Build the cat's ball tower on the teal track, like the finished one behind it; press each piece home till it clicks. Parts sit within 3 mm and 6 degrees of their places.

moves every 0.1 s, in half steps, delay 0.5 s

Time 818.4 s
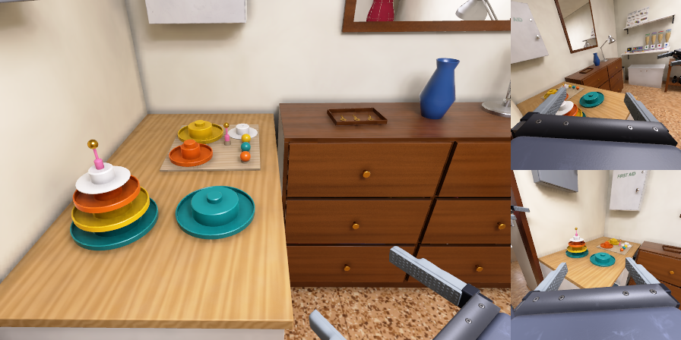C531 R522564305444507583582487556110e496524219 L393546325578507562558528424110e350535211

hold
B500498502
B499493506
B498486512
B498479519
B498471526
B497464532
B496458537
B496453541
B496447546
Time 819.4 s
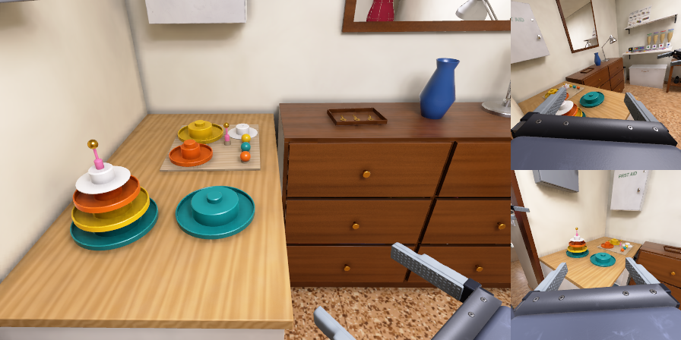C531 R523564307443507582580486558110e498524220 L395546323576507564560528425110e353535209

B496443550
B496437556
B496433559
B496431560
B496429563
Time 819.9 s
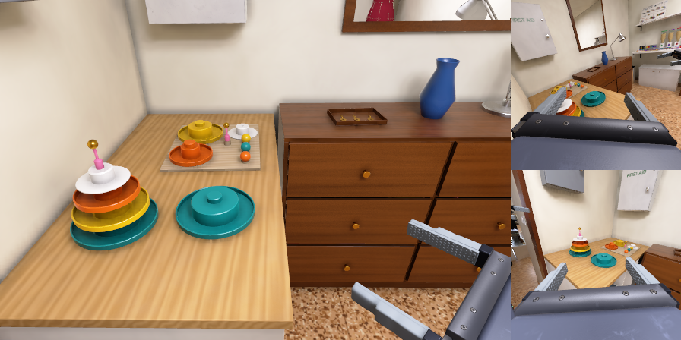C531 R532564314434507574573486567110e519524226 L403546316569507572568528433110e376535197

B496427565
B496425567
B496425566
B496426565
B496427564
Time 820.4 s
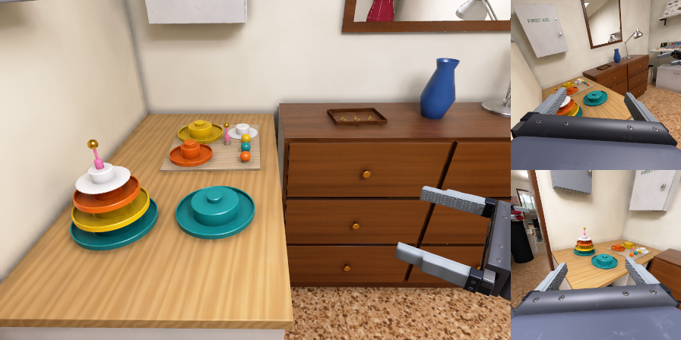C531 R548564333419507558557487581110e551524242 L422546306551507586582528449110e417535185

B496430562
B496431561
B496435557
B496438555
B496443551
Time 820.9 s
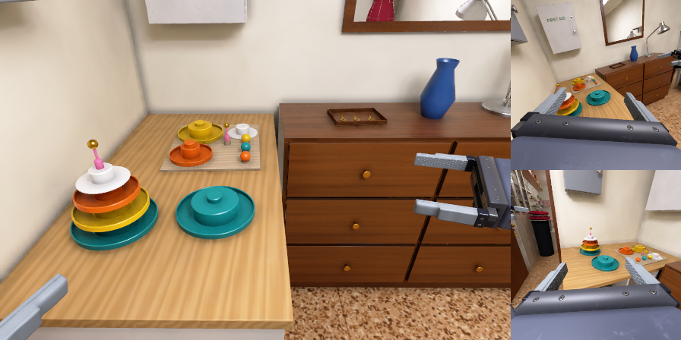C531 R560564356407507536535487593110e584524268 L443546299529507596591528471110e468535181

B496447547
B496453541
B497460535
B497466531
B497472525
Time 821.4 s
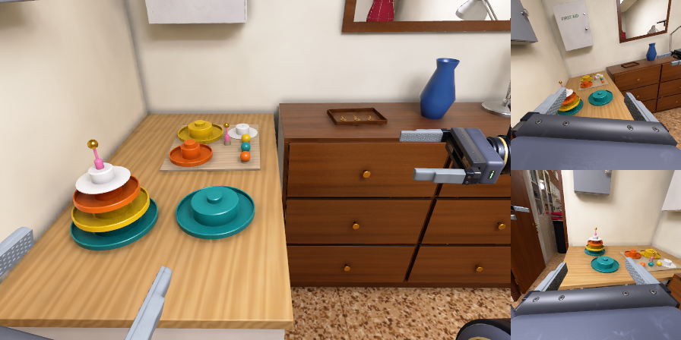C531 R565564379402507516515487598110e608524298 L463546298508507599596528491110e513535188

B498479519
B499487511
B499494505
B500495505
B500489510
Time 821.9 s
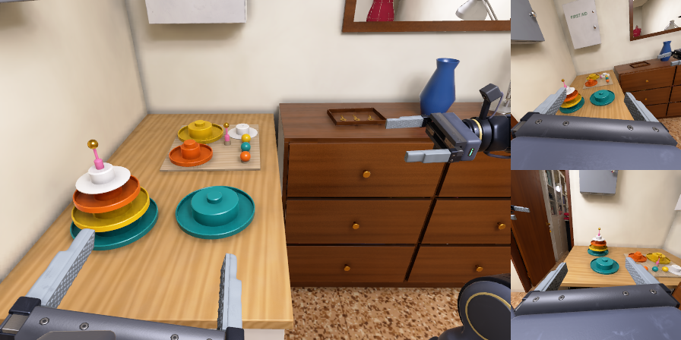C531 R566564392400507503502487599110e620524321 L475546300495507600596528503110e542535198

B501479519
B502470528
B503461537
B503454544
B504447550
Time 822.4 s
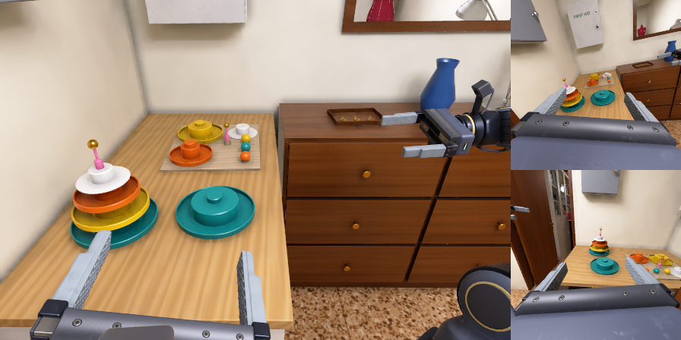C531 R565564396400507499498487599110e623524328 L479546300491507599596528507110e550535201

B505441557
B506435562
B506432565
B506429567
B506428568
